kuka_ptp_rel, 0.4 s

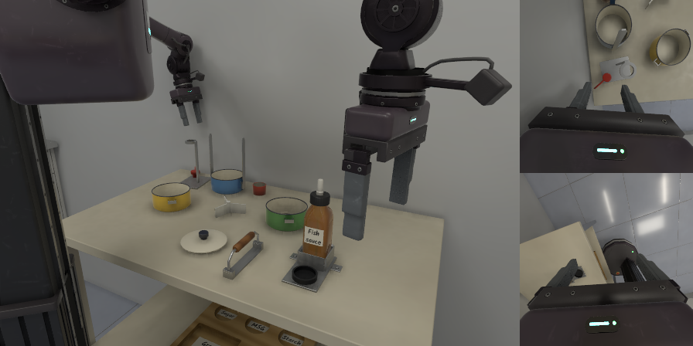R joints 135 74 -140 123 -78 6 -167, 374 -336 303, 0 0 -100, -85 -53 0, 110. L joints 65 101 -92 67 -65 29 7, 265 673 224, 16 -21 -96, -80 -60 0, 55. Torso joints 935. Base. Camera 137 -658 478, 26 91 -33, 96 -28 0

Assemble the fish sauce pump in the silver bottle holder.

R: PTP_REL {A1 0.04, A2 0.09, A3 -0.02, A4 0.04, A5 -0.04, A6 -0.04, A7 -0.04}
L: PTP_REL {A1 -6.89, A2 -10.36, A3 -14.64, A4 -8.71, A5 23.83, A6 8.66, A7 12.10}
